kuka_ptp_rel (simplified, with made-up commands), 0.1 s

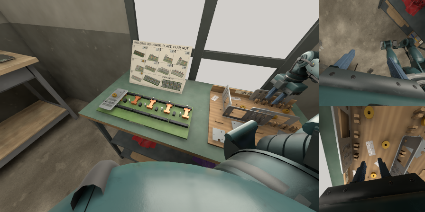R joints 116 100 -112 55 -95 90 70, 228 -759 98, 1 0 -100, -92 39 -1, 34. L joints 138 83 -120 130 -74 100 27, 309 331 211, 0 0 -100, -34 -94 0, 94. Torso joints 371. Base. Head -25 46. Camera 102 -34 480, 63 -30 -72, -43 -91 0

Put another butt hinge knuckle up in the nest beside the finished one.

R: PTP_REL {A1 -1.16, A2 -0.80, A3 -2.81, A4 -1.67, A5 2.98, A6 -2.80, A7 -1.02}
L: PTP_REL {A1 0.03, A2 0.03, A3 0.03, A4 0.06, A5 0.02, A6 0.03, A7 0.05}
